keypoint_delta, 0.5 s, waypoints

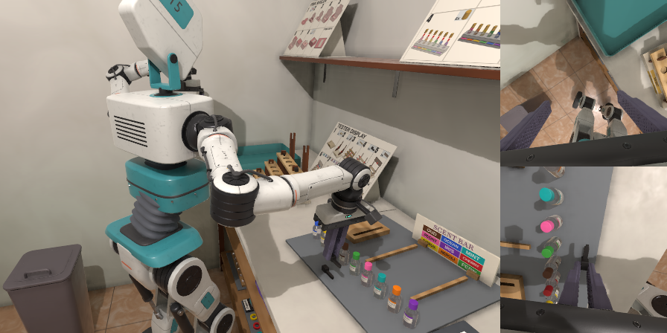R 213 525 700, -7 98 18, -93 0 -36, 13. L -283 291 1368, 0 100 0, 98 0 -18, 128. Base. Camera 1407, 0 36 93, 100 1 0

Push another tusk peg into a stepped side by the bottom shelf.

R422475688490499496513499508 L500500500 B500500500
